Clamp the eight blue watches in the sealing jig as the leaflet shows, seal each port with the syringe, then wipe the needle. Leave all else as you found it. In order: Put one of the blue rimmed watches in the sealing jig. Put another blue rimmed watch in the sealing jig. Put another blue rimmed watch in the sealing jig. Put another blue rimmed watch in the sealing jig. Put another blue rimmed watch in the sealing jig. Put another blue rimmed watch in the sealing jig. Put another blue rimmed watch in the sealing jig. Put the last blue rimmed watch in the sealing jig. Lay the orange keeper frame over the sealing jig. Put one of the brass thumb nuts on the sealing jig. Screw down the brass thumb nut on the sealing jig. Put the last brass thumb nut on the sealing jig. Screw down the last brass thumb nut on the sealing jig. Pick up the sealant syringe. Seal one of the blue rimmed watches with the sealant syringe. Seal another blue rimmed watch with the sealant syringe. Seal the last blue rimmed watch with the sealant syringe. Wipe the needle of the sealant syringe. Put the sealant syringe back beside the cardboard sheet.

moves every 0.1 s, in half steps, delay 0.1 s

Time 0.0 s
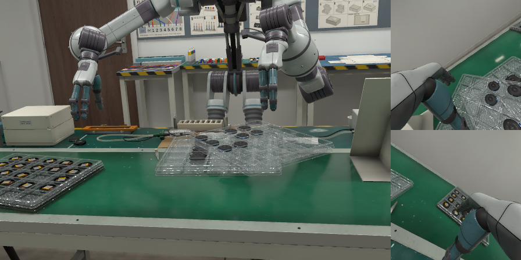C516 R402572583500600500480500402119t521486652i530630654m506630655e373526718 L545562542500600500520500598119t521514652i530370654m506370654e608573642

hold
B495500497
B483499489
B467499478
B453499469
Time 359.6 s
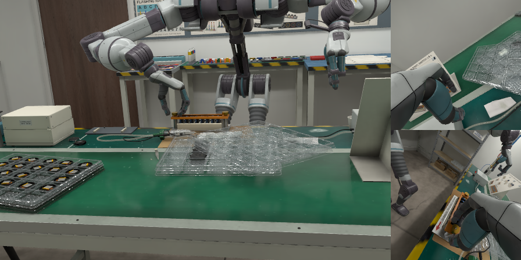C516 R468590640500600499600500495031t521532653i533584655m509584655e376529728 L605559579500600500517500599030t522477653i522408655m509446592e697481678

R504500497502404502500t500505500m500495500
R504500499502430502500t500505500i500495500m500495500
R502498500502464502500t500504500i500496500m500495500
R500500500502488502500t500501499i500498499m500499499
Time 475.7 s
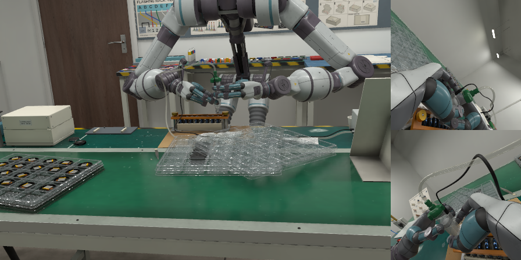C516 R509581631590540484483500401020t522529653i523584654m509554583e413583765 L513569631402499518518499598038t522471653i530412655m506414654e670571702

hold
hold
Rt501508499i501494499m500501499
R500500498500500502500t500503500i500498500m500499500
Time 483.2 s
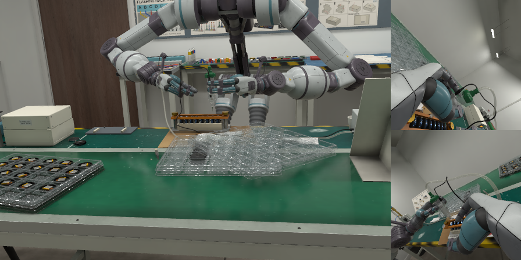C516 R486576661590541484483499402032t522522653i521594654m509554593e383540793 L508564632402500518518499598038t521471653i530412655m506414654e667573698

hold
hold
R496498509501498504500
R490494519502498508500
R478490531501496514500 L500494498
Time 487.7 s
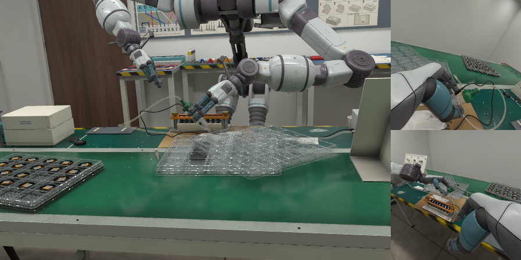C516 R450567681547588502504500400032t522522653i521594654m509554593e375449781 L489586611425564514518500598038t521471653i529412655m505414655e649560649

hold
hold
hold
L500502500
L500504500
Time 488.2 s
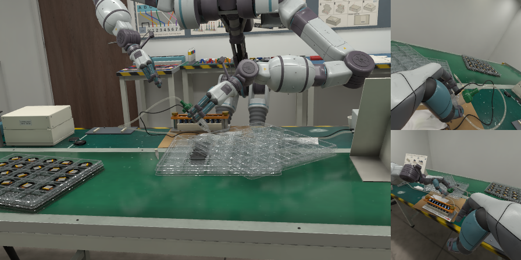C516 R450567681547588502504500400032t522522653i521594654m509554593e375450781 L489587611425564514518500598038t521471653i529412655m505414655e649561649

L500506500
L500508500
L500508500
L500508500
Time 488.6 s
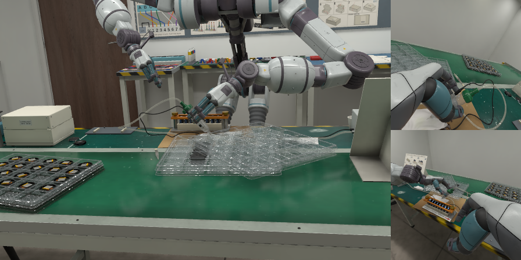C516 R450567681547588502504500400032t522522653i521594654m509554593e375450781 L489588611425564514518500598038t521471653i529412655m505414655e649561650

L502508500
L502508500
L500508500
L500508500
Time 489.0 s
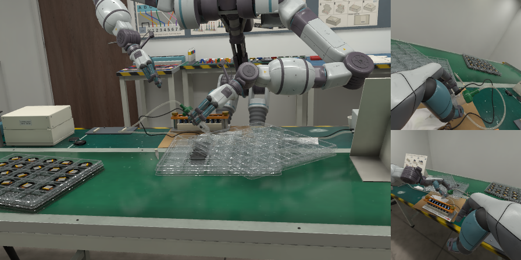C516 R450567681547588502504500400032t522522653i521594654m509554593e375450781 L490590611425564514518500598038t522471653i529412655m505414654e649562650

L500498500
hold
hold
hold
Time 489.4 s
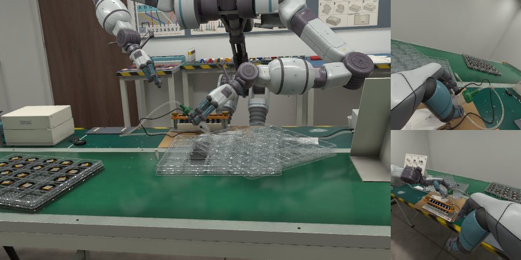C516 R450567681547588502504500400032t522522653i521594654m509554593e375450781 L490590611425565514518500598038t522471653i529412655m505414654e649562650

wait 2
L498500500
L495500503498500502500
L486500503
L482500504
L478500504
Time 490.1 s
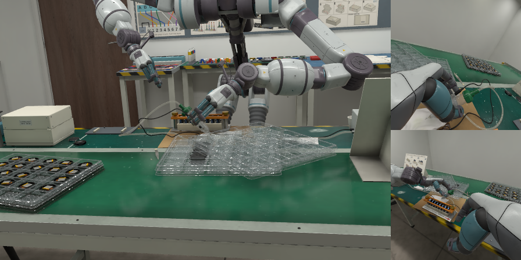C516 R450567681547588502504500400032t522522653i521594654m509554593e375450781 L488590611424564513518500598038t522471653i529412655m505414654e648563651

L478498504
L482490504500500500500t501477494i500516496
L484484503500500498500
L480482504498498490500
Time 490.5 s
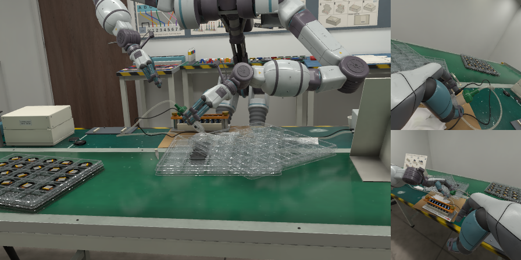C516 R450567681547588502504500400032t522522653i521594654m509554593e375450781 L484589612424564513518500598038t522471653i529412655m505414654e644565650

L474488503494496479500
L464498503489494468500e423504453
L456506505487492458500e396506444
L452508506486490452500e376508444
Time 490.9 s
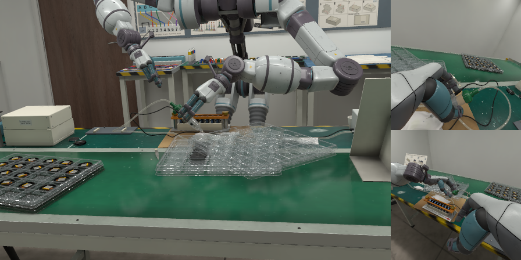C516 R450567681547588502504500400032t522522653i521594654m509554593e375450781 L480587612433574509515502599038t521471653i530413655m505413655e634566644

L451510508485490448500e365504448
L451510508483492448500t503477494m500507497e357498452
L452512506483492448500e357492458
L458518507485490448500e360488466
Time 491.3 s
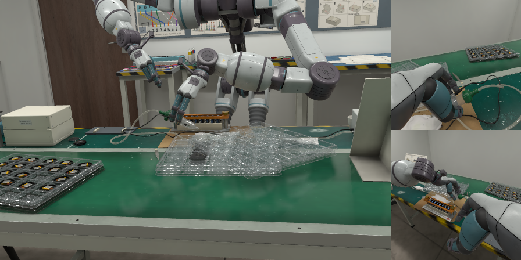C516 R450567681547588502504500400032t522522653i521594654m509554593e375449781 L471590613462592496511509599038t520471653i530413654m505413655e608567633

L464520505486490450500e372482473
L477520505487492458500e401484484
L488518502489494468500e431488492
L498510500494496481500e464492495
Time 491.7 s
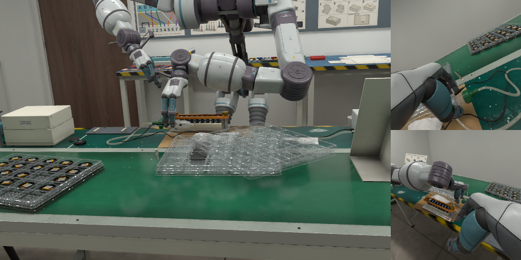C516 R450567681547588502504500400032t522522653i521594654m509554593e375449781 L465594614494599485508516598038t521471653i530413654m505414654e583565628

hold
L500500500
hold
hold
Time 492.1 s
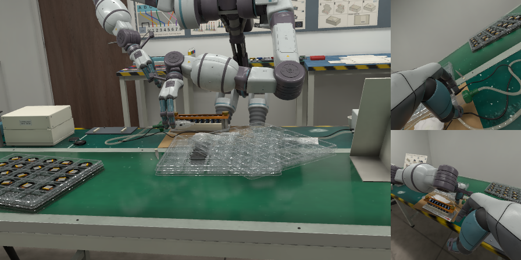C516 R450567681547588502504500400032t522522653i521594654m509554593e375450781 L466595614503598482508518598038t521471653i530413654m505414654e579564628

hold
L500502500
L500502500
hold
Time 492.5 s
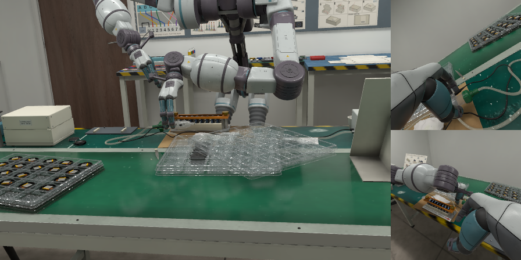C516 R450567681547588502504500400032t522522653i521594654m509554593e375450781 L465596614503598482508518598038t521471653i530413654m505414654e578564628

hold
L500506498
L499512496
L499520496
L499524494
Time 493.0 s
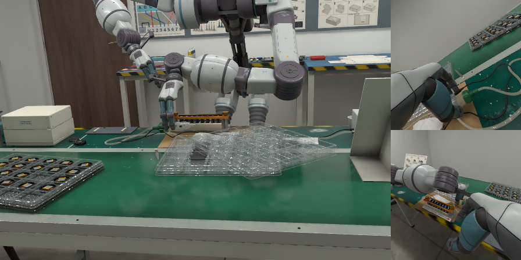C516 R450567681547588502504500400032t522522653i521594654m509554593e375450781 L465597613503598482508518598038t521471653i530413654m505414654e579564628

L499522494
L499516496
L500508498
hold
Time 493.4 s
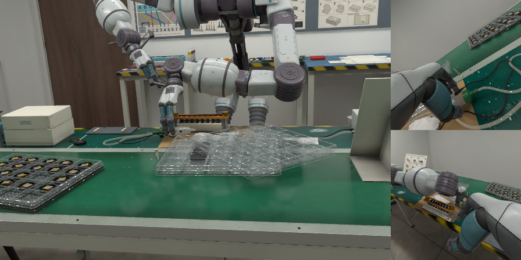C516 R450567681547588502504500400032t522522653i521594654m509554593e375450781 L465602612503598482508517598038t521471653i530413654m505414654e579566629

hold
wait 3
L500498500
hold
hold
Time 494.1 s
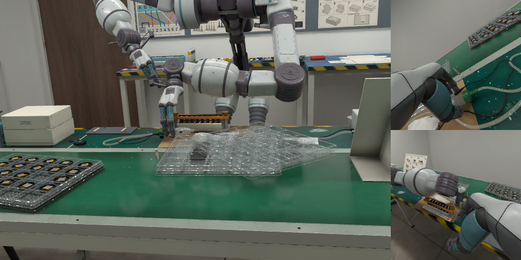C516 R450567681547588502504500400032t522522653i521594654m509554593e375450781 L465602612503598482508518598038t521471653i530413654m505414654e579566629

hold
L500502500
L500504500
L500508500
L500510500
L500510500
